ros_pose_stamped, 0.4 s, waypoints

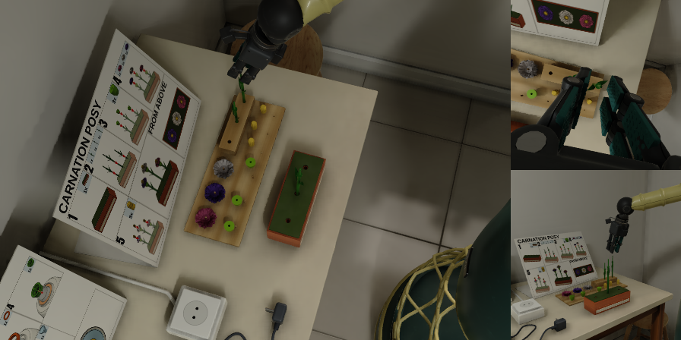R 750 -239 202, 37 -1 -93, -1 -100 0, 24. Base. Camera 451 449 1382, 16 -37 -92, -95 -30 -4
pose: {position: {x: 0.7501, y: -0.2387, z: 0.2019}, orientation: {x: 0.982, y: -0.007, z: 0.189, w: 0.002}}
gripper: {position: 0.0240}
base: {forward: 0.0000, left: 0.0000, turn_left: 0.000}

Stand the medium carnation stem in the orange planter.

pose: {position: {x: 0.7598, y: -0.2500, z: 0.1895}, orientation: {x: 0.983, y: 0.002, z: 0.183, w: 0.002}}
base: {forward: -0.0004, left: 0.0000, turn_left: 0.000}
